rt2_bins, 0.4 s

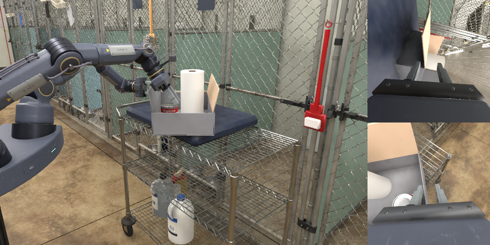R 627 219 1079, 56 -2 -83, -2 -100 1, 32. L 462 659 1030, 93 -36 2, 3 13 99, 44. Camera 758 -886 1371, -9 94 -33, 100 9 0

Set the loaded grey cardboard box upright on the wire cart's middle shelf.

0 128 139 120 128 120 144 181 132 143 119 116 122 134 153
